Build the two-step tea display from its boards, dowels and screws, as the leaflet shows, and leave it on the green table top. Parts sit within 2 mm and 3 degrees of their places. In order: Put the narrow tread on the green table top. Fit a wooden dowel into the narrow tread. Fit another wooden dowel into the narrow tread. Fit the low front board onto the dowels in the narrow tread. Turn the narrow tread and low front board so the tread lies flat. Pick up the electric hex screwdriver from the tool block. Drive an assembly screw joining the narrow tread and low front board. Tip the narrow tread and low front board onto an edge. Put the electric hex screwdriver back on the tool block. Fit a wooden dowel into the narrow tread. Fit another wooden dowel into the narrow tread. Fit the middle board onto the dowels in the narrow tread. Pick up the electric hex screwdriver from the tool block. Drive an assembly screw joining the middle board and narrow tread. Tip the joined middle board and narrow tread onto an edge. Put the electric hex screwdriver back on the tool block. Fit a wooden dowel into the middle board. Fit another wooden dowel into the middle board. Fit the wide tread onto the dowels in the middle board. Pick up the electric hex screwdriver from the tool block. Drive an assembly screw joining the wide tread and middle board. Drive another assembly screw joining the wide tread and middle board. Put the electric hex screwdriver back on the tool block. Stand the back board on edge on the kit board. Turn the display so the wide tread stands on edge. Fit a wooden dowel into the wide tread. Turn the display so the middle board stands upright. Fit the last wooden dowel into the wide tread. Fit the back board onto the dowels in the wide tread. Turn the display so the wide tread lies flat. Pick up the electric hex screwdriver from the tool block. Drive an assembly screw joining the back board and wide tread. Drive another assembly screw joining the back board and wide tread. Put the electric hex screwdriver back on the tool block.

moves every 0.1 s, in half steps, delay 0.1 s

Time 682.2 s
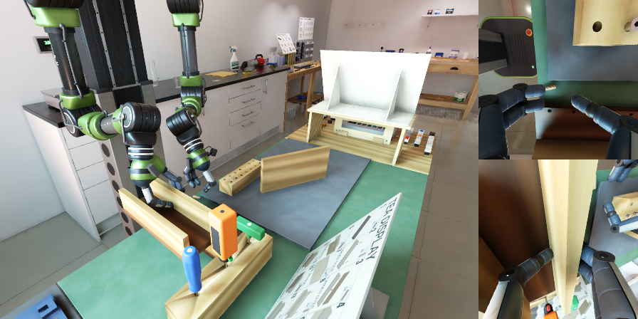C527 R452604392543590509558464573012t500485645i512514647m488515647e371564451 L466622431500600500573500431027t500523630i512478631m488478631e449565529

Lt500496498i500503499m500503499
Lt500499500i500501500m500501500
Lt500496500i500503500m500503500
Lt500497499i500503499m500503499
Lt500498500i500503500m500503500
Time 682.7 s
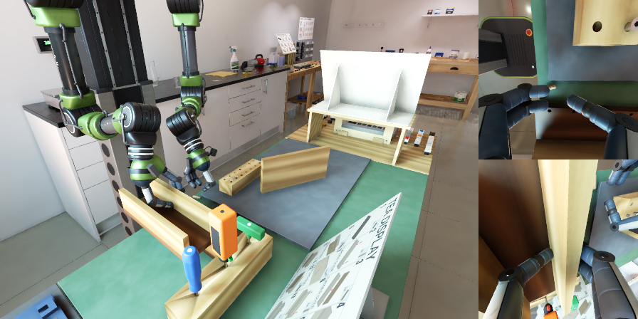C527 R452604392543590509558464573012t500485645i512514647m488515647e371564451 L466622431500600500573500431023t500520629i512480630m488480630e449565529

Lt500499500i500501500m500501500
Lt500497499i500502500m500502500
Lt500500501i500500501m500500501
Lt500498500i500502500m500502500
Lt500501501i500500501m500501500
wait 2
L501508504505510493500t500509501i500492500m500492501
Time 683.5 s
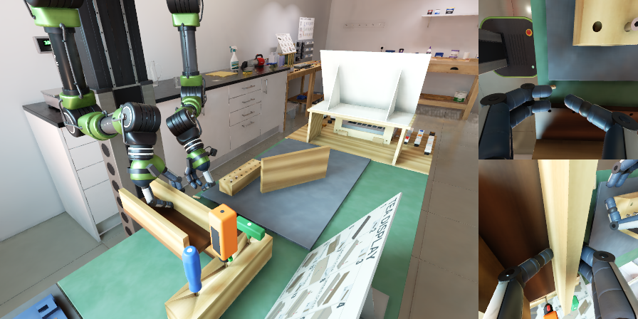C527 R452604392543590509558464573012t500485645i512514647m488515647e371564451 L466622431500600500573500431017t500517629i512483631m488483630e449565529

L501518508510522487500t500512500i500489499m500489500
L502524510513530484500i500490500m500490500
L502526510513532484500
L501528508510524487500i500498500
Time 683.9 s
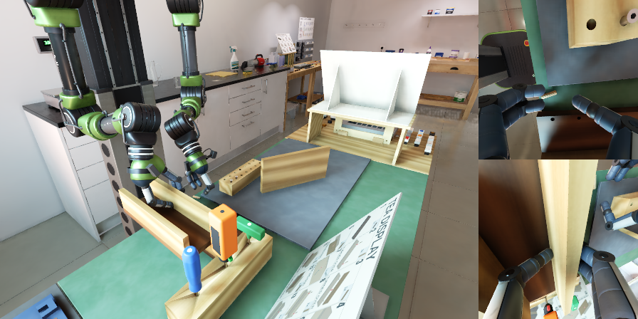C527 R452604392543590509558464573012t500485645i512514647m488515647e371564451 L466626432509599506561499421039t500529629i512473631m488473631e449565529

L499530504507514493500
L500528502503506496500
L500526500
L500518502
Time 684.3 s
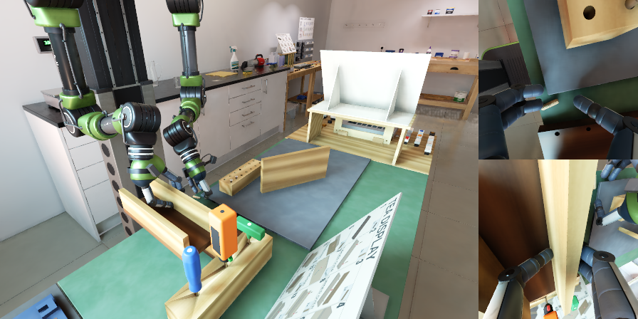C527 R452604392543590509558464573012t500485645i512514647m488515647e371564451 L466631433513599509556500417040t500529629i512472631m488472631e449565528

L498508500
L496502497
L493498493
L492498489
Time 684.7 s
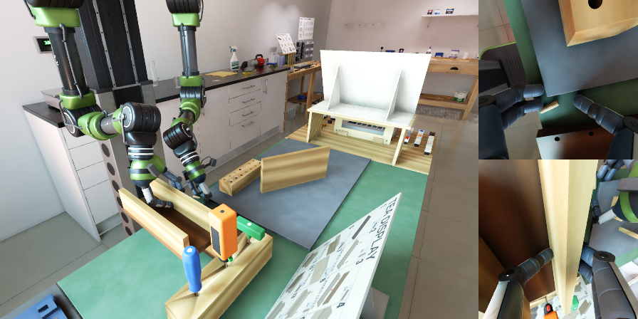C527 R452604392543590509558464573012t500485645i512514647m488515647e371564451 L466632432513599509556500417040t500529629i512472631m488472631e449565528

L490498488
L492500489
L494500489500500502500
L496500487497500506500
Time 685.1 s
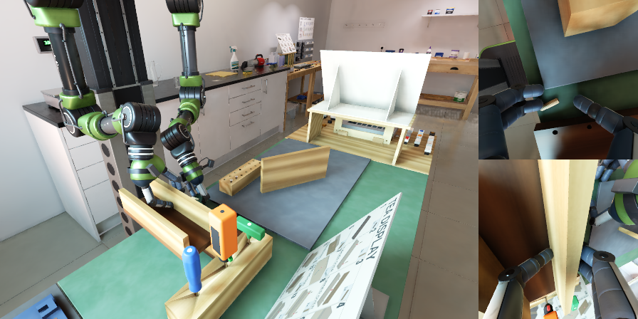C527 R452604392543590509558464573012t500485645i512514647m488515647e371564451 L464632430513599509556500417040t500529629i512472631m488472631e449565525

L498500486495500509500
L502500486490500513500
L506500487487500516500
L508500489490500515500
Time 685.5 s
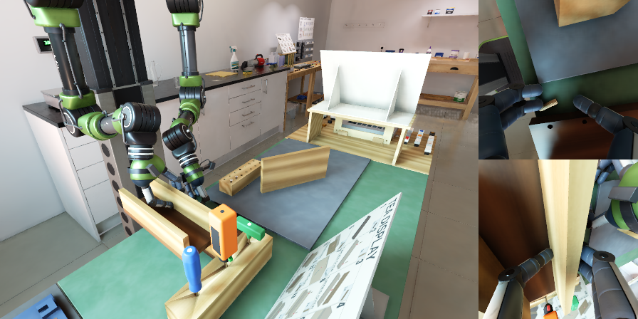C527 R452604392543590509558464573012t500485645i512514647m488515647e371564451 L464633427507600505556500417041t500529629i512471631m488472631e449565524

L510500489492500513500
L508500489
L507500491
L502498498498500500500
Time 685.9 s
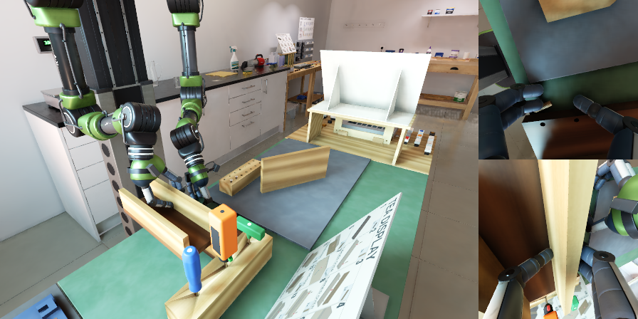C527 R452604392543590509558464573012t500485645i512514647m488515647e371564451 L465633424500600500556500417040t500529629i512472631m488472631e449565524

L497496506
hold
hold
hold
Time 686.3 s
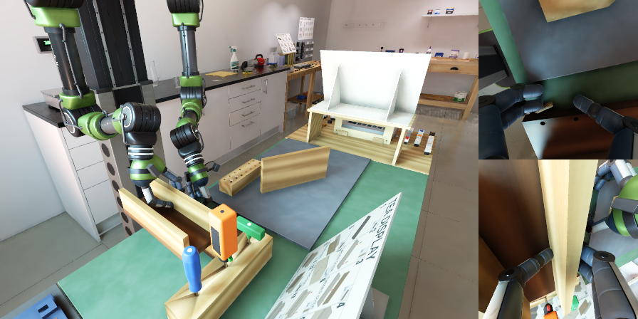C527 R452604392543590509558464573012t500485645i512514647m488515647e371564451 L465632425500600500556500417040t500529629i512472631m488472631e449565525

hold
L502484500t500502500i500498500m500498500
L507470497
L521470483502498500500
L535482467502496498500
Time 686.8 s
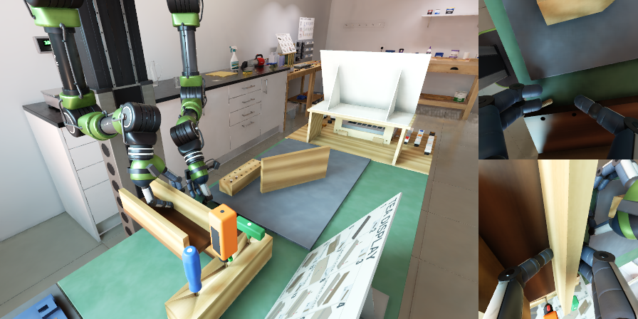C527 R452604392543590509558464573012t500485645i512514647m488515647e371564451 L466629424500600500556500417043t500531629i512470631m488471631e449565525

L547492455505494497500
L550498453503494496500
L552498453503494496500
L547502455503494496500
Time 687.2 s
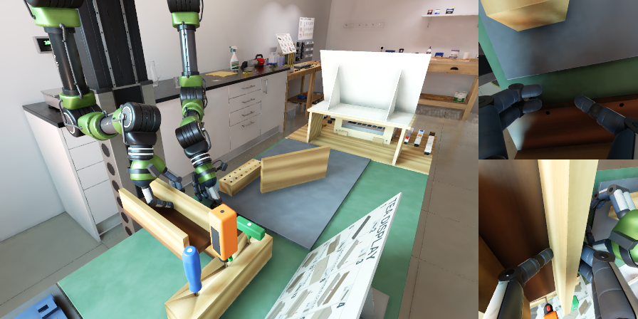C527 R452604392543590509558464573012t500485645i512514647m488515647e371564451 L474628416502600502559501419044t500531629i512470631m488470631e451564516

L536512461503496496500
L521522471
L503524480500498498500
L492516485
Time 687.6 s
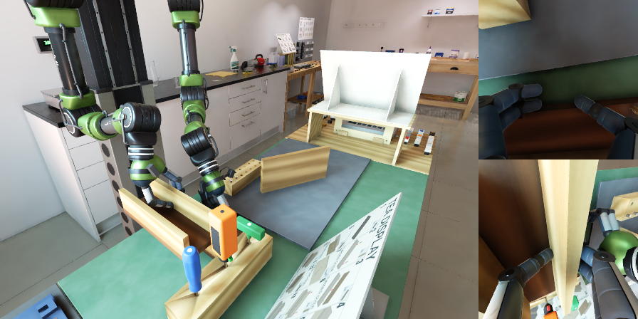C527 R452604392543590509558464573012t500485645i512514647m488515647e371564451 L480631409503600504560501420044t500531629i512470631m488470631e453562506

L491508491
hold
hold
hold
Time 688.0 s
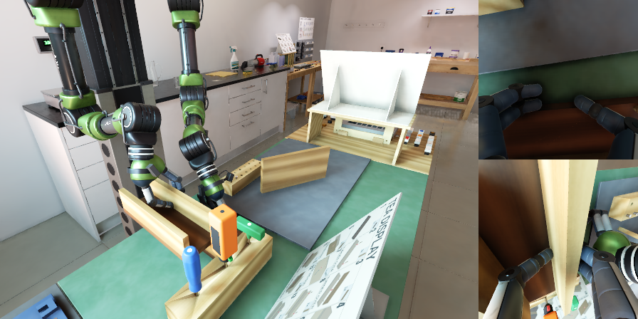C527 R452604392543590509558464573012t500485645i512513647m488515647e371564451 L479632408504600504561501421043t500531629i512470631m488470631e453561504

R496502497 L491500495
R491502491 L486500488t500501501
R488502486 L483500481
R486502484 L481500479
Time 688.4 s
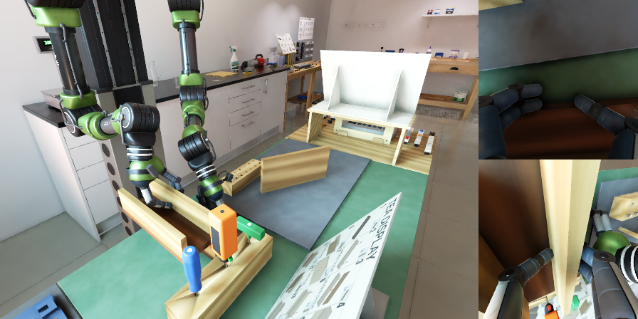C527 R452604391543590509558464574012t500485645i512514647m488515647e371564451 L478632407504600504562501421044t500531629i512470631m488470631e453561503

R487502482 L481500479
R487502482 L481500479
R487502482 L481500481
R486502484 L481500479
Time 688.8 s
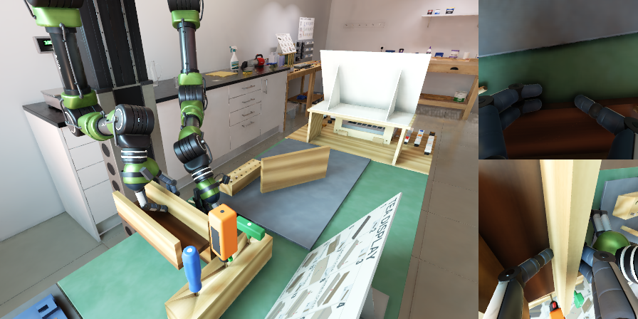C527 R449604388543590510558464573012t500485645i512514647m488515647e371564451 L476632403504600504562501421044t500531629i512470631m488470631e453560500

R486502484 L481500479
R488502484 L481500481
R492502489 L486500488
L491498495
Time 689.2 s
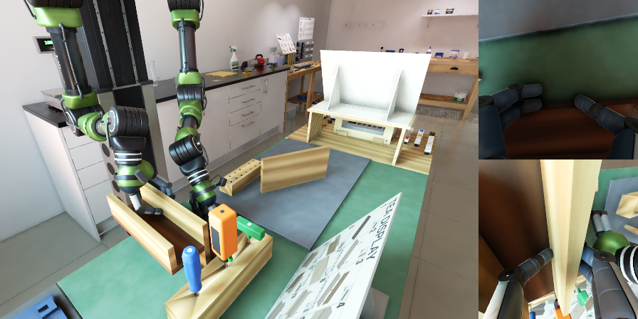C527 R447604385543590509558464573012t500485645i512514647m488515647e372564451 L474632400504600504562501421044t500531629i512470631m488470631e452559496

L503492507
L513482518
L522462530
L529446537
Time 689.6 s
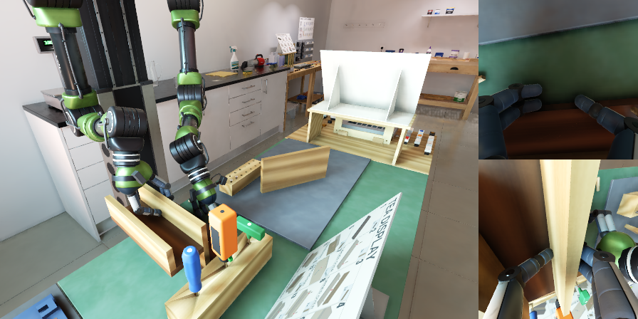C527 R446604384543590509558464573012t500485645i512514647m488515647e372564451 L475630401504600504561501421044t500532630i512470631m488470631e452559497

L530434539
L530432539
L531430537
L529434535
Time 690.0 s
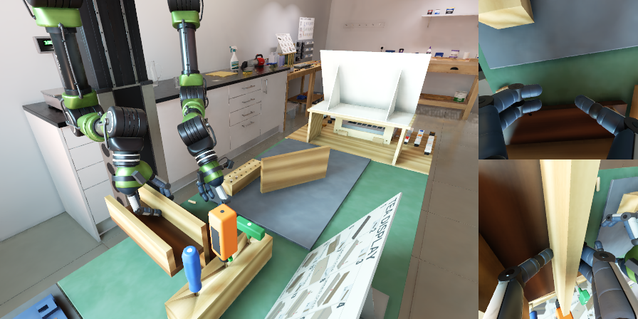C527 R446604384543590509558464573012t500485645i512514647m488514647e372564451 L480619408503600503561501421044t500532630i512470631m488470631e453561504

L520454525
hold
hold
hold
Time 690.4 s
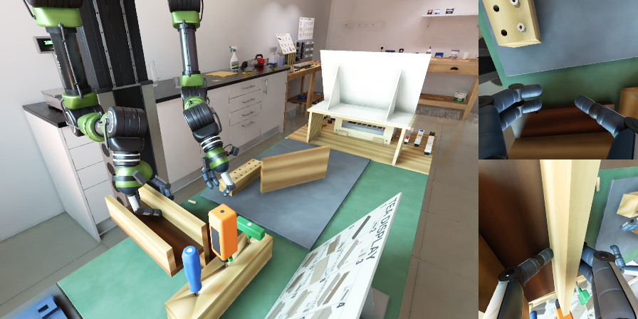C527 R447604384543590509558464573012t500485645i512514647m488514647e372564451 L484612412503600504561501421044t500532630i512470631m488470631e453562508

hold
L494492497491488507500t500491500i500508500m500508500
L491484495483478516500t500497500i500501500m500501500
L487478494477470521500t500496498i500503499m500503499
L483478493476468523500t500494500i500505500m500505500
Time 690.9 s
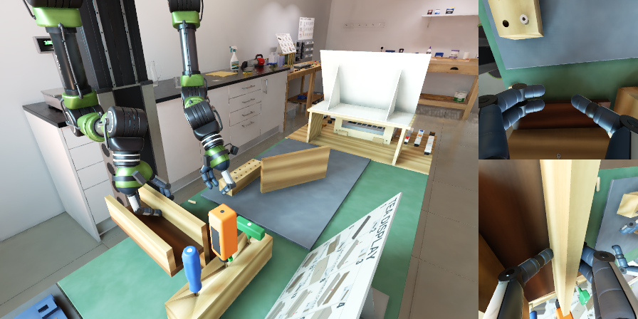C527 R446604384543590509558464573012t500485645i512514647m488514647e372564451 L482610411498600498567500426036t500527630i512473631m488473631e453562509

L481478491476468525500t500495500i500505500m500505500
L484478487478470525500t500496500i500505500m500505500
L484476487478470525500t500496500i500505500m500505500
L484476487478470525500t500498499i500501500m500501500
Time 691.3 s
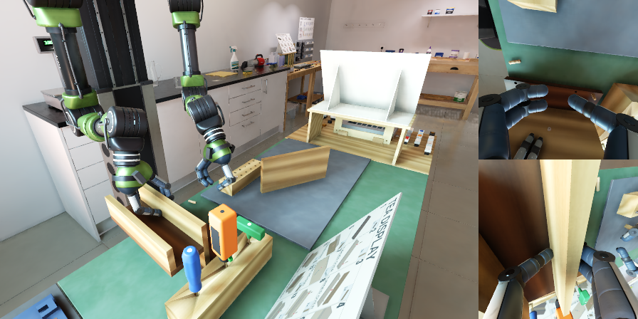C527 R447604384543590509558464574012t500485645i512514647m488514647e372564451 L479606408485597481581501441026t500522629i512479630m488479630e453563512

L486474488478468525500t500496498i500502499m500502499
L486472486478468525500t500499500i500501500m500501500
L488470486478470525500t500498499i500502499m500502499
L488470486478470527500t500501502i500501501m500501501
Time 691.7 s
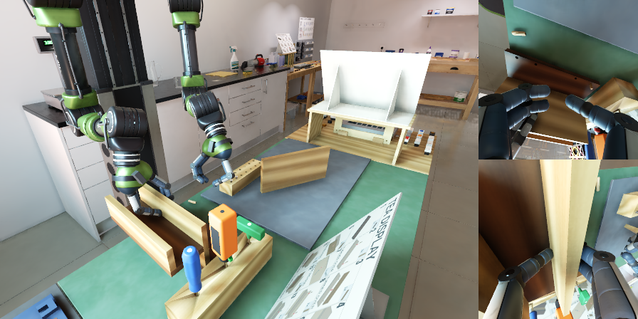C527 R447604384543590509558464573012t500485645i512514647m488514647e372564451 L476601405476590464590508457020t500519628i512481630m488481630e453564515

L490470486480470527500t500499500i500501500m500501500
L492468487480470527500t500501501i500499501m500499501
L494466487480470527500i500501500m500501500
L494466487480470527500
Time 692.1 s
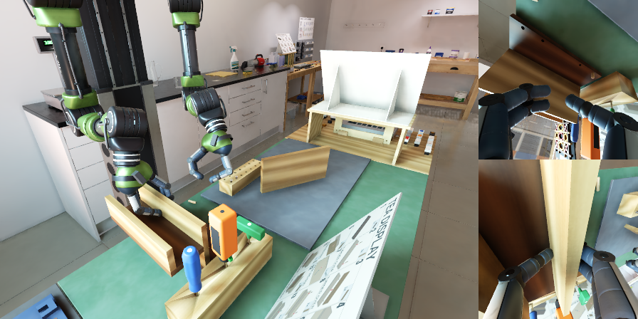C527 R447604384543590509558464573012t500485645i512514647m488515647e372564451 L474595401469578446595520475020t500519629i512481631m488481630e452564518

L496466489479470529500i500501500m500501500
L496466489479472529500
L500464490479472529500
L500464490482472528500
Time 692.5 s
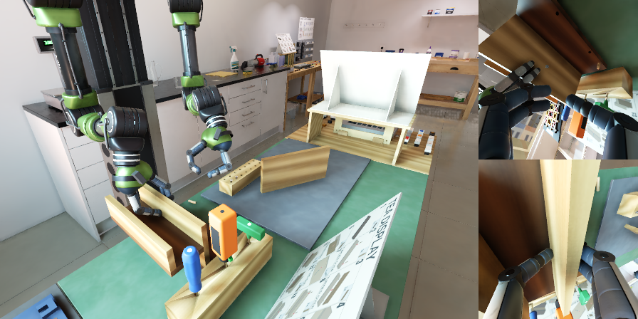C527 R447604384543590509558464573012t500485645i512514647m488514647e372564451 L474589399467566433593533488020t500519629i512482630m488482630e452564520

L502464490481470530500
L503466492481470530500
L505466493481470530500
L507466495483472530500
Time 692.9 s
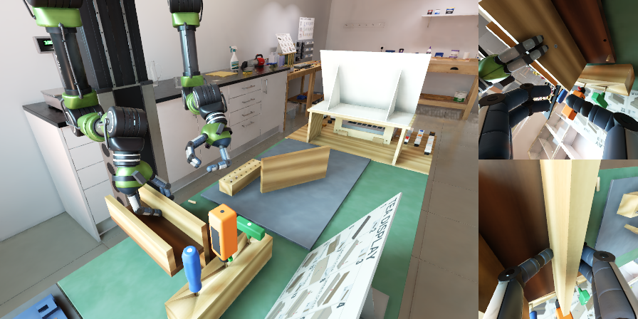C527 R447604384543590509558464573012t500485645i512514647m488514647e372564451 L474583397470552420587549500020t500519629i512482630m488482630e451565522

L509464495483472530500
L511466496483472532500
L511468496483472532500
L512470498483472532500
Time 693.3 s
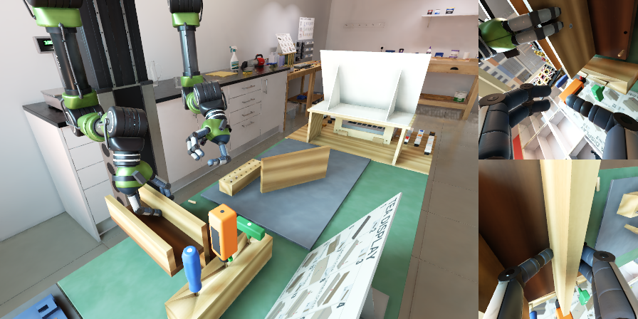C527 R447604384543590509558464574012t500485645i512514647m488515647e372564451 L476576395477538410575566509020t500519629i512482630m488482630e451565523

L514472500483472532500
L514472502483472532500
L514474502485472532500
L516476502485472532500
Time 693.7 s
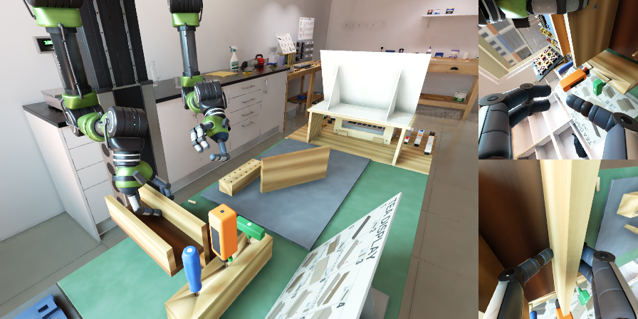C527 R447604384543590509558464574012t500485645i512514647m488514647e372564451 L479571395487524404558580513020t500519629i512482630m488482630e450565525

L518478503487472532500
L517480505487472532500
L517482507487472532500
L517484507487472534500
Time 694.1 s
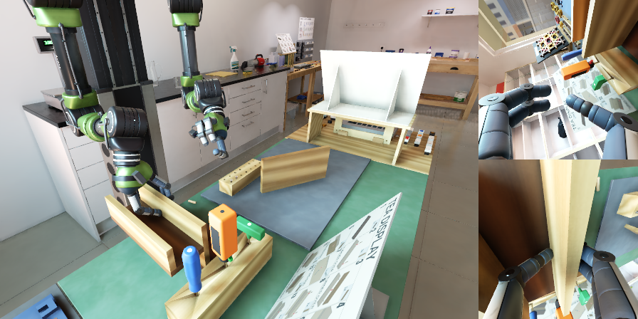C527 R447604384543590509558464574012t500485645i512514647m488515647e372564451 L483567395501515401538591514020t500519629i512482630m488482630e450565526

L519486507487474534500
L519490509487474534500
L519492511489474533500
L519496511489472535500
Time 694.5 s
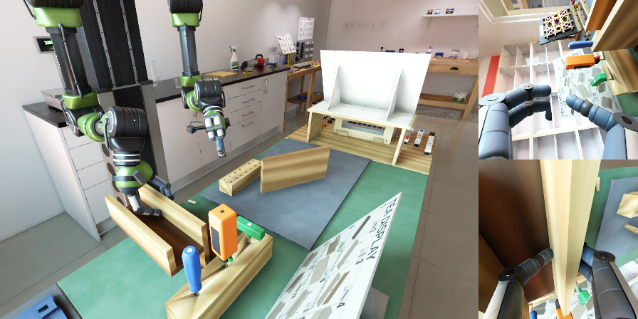C527 R447604384543590509558464574012t500485645i512514647m488515647e372564451 L486565396515509402515598511020t500519629i512482630m488482630e449565528

L519498511491472535500
L517500511491474533500
L511500508495482521500
L505500505497492510500
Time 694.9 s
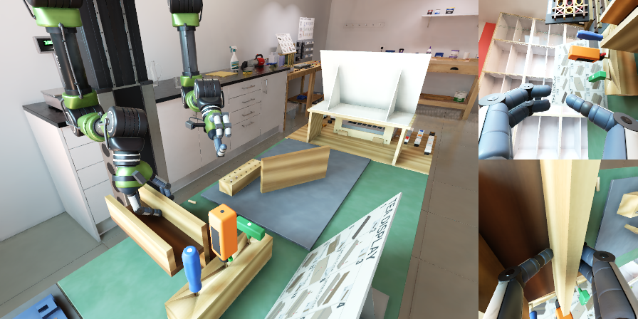C527 R447604384543590509558464574012t500485645i512514647m488514647e372564451 L490564398530508405492600506020t500519629i512482630m488482630e449565529

hold
hold
hold
L503502507498490514500
L510506512494482525500
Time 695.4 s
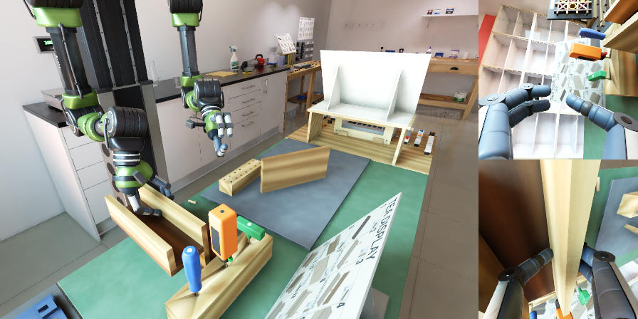C527 R447604384543590509558464574012t500485645i512514647m488514647e372564451 L491564398532508405490599505020t500519629i512482630m488482630e449565529

L512510514493474533500
L514512514493474535500
L512514514492474537500
L512516516492474537500
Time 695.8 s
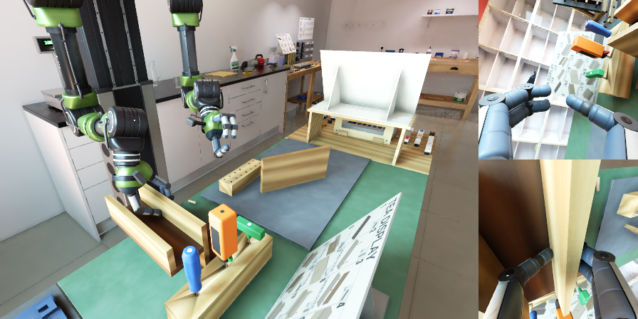C527 R447604384543590509558464574012t500485645i512514647m488514647e372564451 L493566400543511410472596499020t500519629i512482630m488482630e449565530

L510520516495472536500
L507522517497472536500
L505524517497474536500
L504526517497474536500
